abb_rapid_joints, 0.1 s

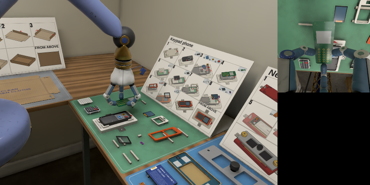R joints -30 45 -37 98 36 49 91, 550 37 879, 1 2 -100, -41 -91 -3, 46, tips 0 -32 134, 27 16 133, -26 15 133. Torso joints 540. Camera 205 -632 1293, 48 76 -44, 86 -50 7
MoveAbsJ [-30.3,44.8,-37.2,98.0,36.4,48.8,91.0], vmax, fine, tool0;
g_MoveTo 46.2;
Set_thumb [0.0,-31.8,134.0];
Set_index [27.0,15.5,132.8];
Set_middle [-26.3,15.2,132.6];
Set_torso [540.5];

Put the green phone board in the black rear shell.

MoveAbsJ [-30.3,40.1,-37.8,108.3,36.6,44.2,88.1], vmax, fine, tool0;
g_MoveTo 31.4;
Set_thumb [0.0,-29.3,133.2];
Set_index [22.5,12.9,130.6];
Set_middle [-23.3,12.2,130.6];
